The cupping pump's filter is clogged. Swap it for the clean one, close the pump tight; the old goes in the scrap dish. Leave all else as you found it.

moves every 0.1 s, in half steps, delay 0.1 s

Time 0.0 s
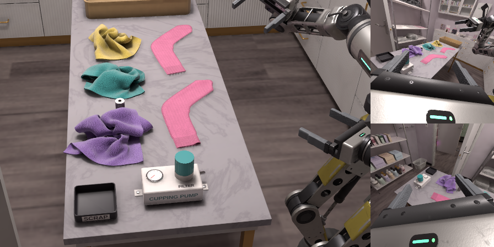C539 R550677587429529436430475566110e592717667 L583693495432507573573504568110e648755464

hold
B505500505
B517500519
B533501537
B546502552
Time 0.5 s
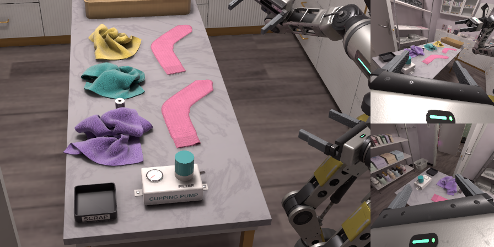C539 R545676583431529433427474564110e587717665 L581693492429507570571505571110e647755464

R495502496 L498502497 B554503561
R498500497 B555503563
B550503557
B539502545
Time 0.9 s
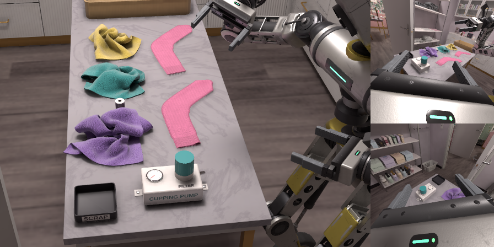C539 R520677557444529422417475550110e549717646 L572693474418507557557504582110e642755458

B524501528
R505498504
L502498503
hold
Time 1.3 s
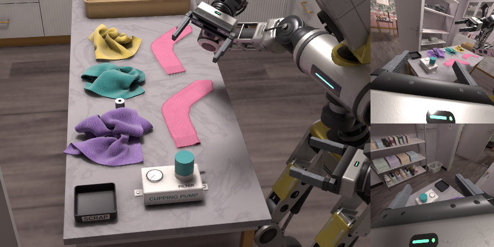C539 R512677545450529419414475544110e529717633 L569693466414507551551504586110e640755455

hold
hold
hold
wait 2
R498502497500500497500
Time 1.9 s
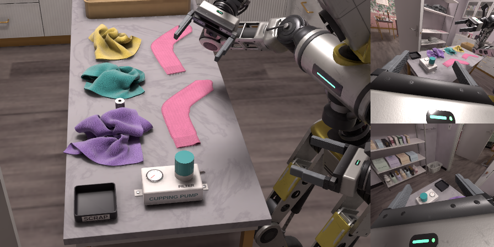C539 R513677546450529419414475544110e530717634 L570693467414507551552504586110e641755455

R496506495502500493500
R493512490503502490500
R489518488506502488500e493484500
R486522488508504484500e492476503
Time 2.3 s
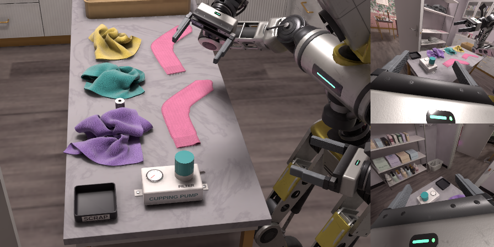C539 R511678544451533420413478544110e529716633 L570693467414507551552504586110e640755455

R483526488508506481500e492472503
R480530487510508477500e490472503
R476536491512510476500e490472500
R472540493513514475500e490468500
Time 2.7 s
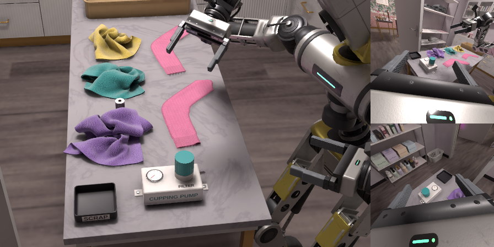C539 R507684542453546425413488547110e528711634 L570693466414507551552504586110e640755455

R469544499515518474500e490466500
R465546507515522474500e495462506
R462550513515526474500e496464505
R460550520515528474500e499464508
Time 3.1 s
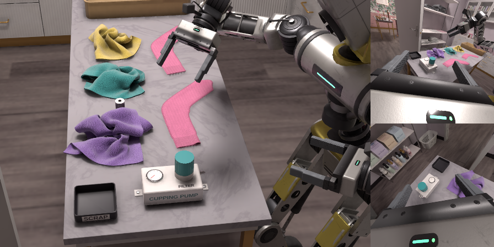C539 R500694542454563437419499559110e526704634 L570693466414507551552504586110e641755455

R459552529516532475500e500460507
R458550537516534475500e502464509
R458548544515536476500e503466508
R460548550514536479500e506472511
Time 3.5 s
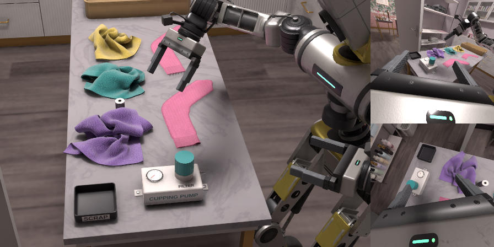C539 R491705548454578457436505576110e526696636 L570693466414507551552504586110e640755455

R462544556512536483500e507476512
R465538557511536484500e508478511 Le499500498
R471534555510534487500e508480507
R474530552509530488500e509482508
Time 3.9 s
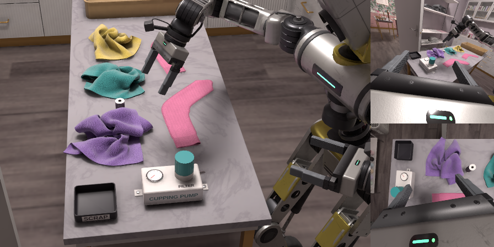C539 R483714560456587476459504591110e527690638 L570693467414507551552504586110e640755455

R479526548507528490500e508484507
R484520542507524492500e505486504
R488516534506518495500e505488504
R491512524505512496500
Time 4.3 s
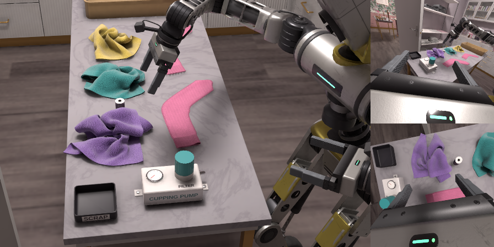C539 R479719570459591490478501597110e529687640 L570693466414507551552504586110e640756455

R495506514502508496500
R498502507
hold
hold
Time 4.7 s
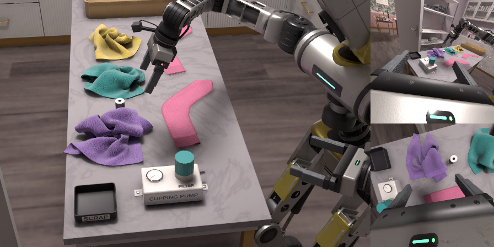C539 R478720573460592493482500598110e529686640 L570693466414507551552504586110e640756454

hold
hold
hold
R502500499
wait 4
L496500501498502501500
L491498504498506504500
L486496505496508505500
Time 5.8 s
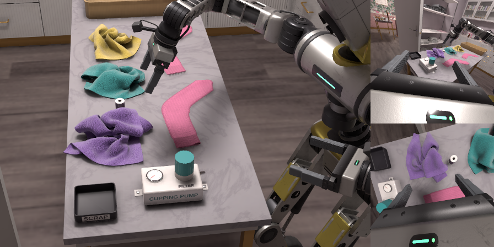C539 R478720572460591493482500598110e529686640 L569693467415507552553505585110e640756454

L480496507498512507500e472498503
L476496511494514509500e462498503
L469496516493518510500e457498500
L464494522492520513500e452496496
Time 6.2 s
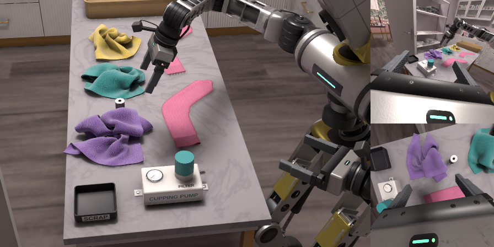C539 R478720572460591493482500598110e529686640 L564692469420504560560511579110e635755454

L459492529491524514500e446492498
L455492537488526517500e440488497
L449492546483530518500e435484497
L445492554482532519500
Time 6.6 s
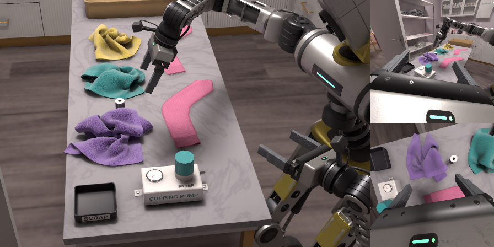C539 R478720572460591493482500598110e529686640 L555691475432501574571525565110e623754454

L445492564480532520500
L445496574477534522500
L448498584474536522500e424462500
L450502593470538523500e426456498
